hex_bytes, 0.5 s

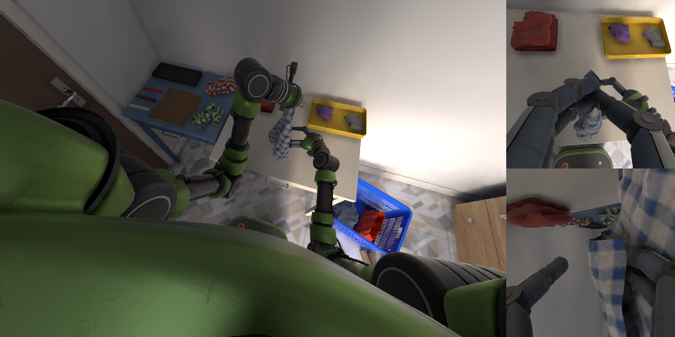R 175 675 470, -70 34 62, -66 0 -75, 47, tips 0 -33 146, 12 32 147, -12 32 147. L 131 450 443, 30 77 56, 91 -6 -41, 0, tips 0 4 144, 12 0 146, -12 -3 147. Base. Camera 1610, 0 92 39, 100 0 0

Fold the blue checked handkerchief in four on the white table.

8018047F5800800800D3C8008B67E88007697F58007697F5800800800800800800FF6800800800800800800800800800800800800
